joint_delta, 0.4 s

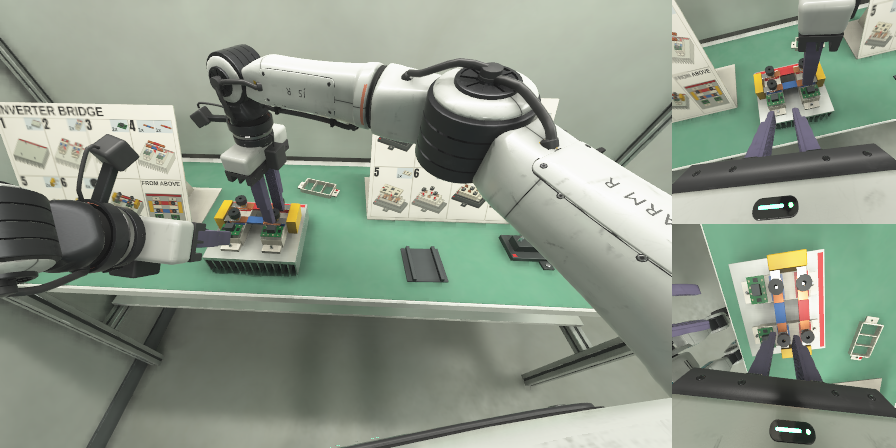R joints 98 -10 -97 45 -78 90 -7, 538 65 112, 0 0 -100, 88 -47 0, 31. L joints 80 60 -75 141 -124 80 65, 449 162 148, 62 -18 -77, -29 -96 0, 32. Torso joints 384. Base. Camera 149 -12 472, 67 -10 -73, -15 -99 0

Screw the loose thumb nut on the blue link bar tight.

R491499520496478509001500 B500500500
